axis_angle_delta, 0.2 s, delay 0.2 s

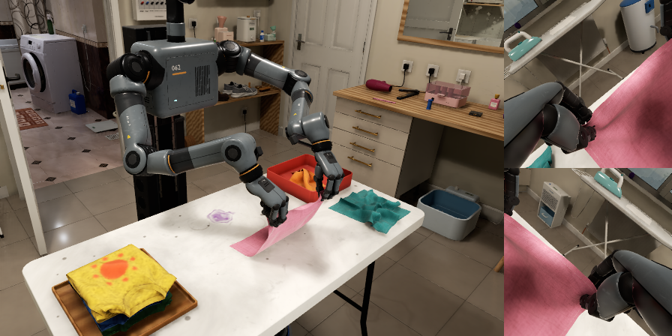R 655 -157 157, -3 10 -99, 99 12 -2, 0, tips 17 43 122, 24 56 124, 6 50 122, -14 43 57. L 671 62 155, -5 -10 -99, -97 24 2, 0, tips 17 -43 121, 24 -57 124, 6 -53 123, -14 -43 56. Base. Camera 1191 -862 735, -60 68 -43, 74 67 4

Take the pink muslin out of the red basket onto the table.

right position: 3.3 -0.3 -1.8; rotation: 0.08 -0.96 -0.28 0.2; thumb: 0.2 1.2 -0.5; index: -0.1 -0.8 -0.3; middle: 0.0 -0.3 -0.2; ring: 0.0 0.0 0.0
left position: 3.3 -0.2 -1.8; rotation: 0.02 -0.98 0.19 0.3; thumb: 0.1 -1.1 -0.4; index: -0.1 0.8 -0.3; middle: 0.0 0.4 -0.2; ring: 0.0 0.0 0.0
base: 0.0 0.0 0.0
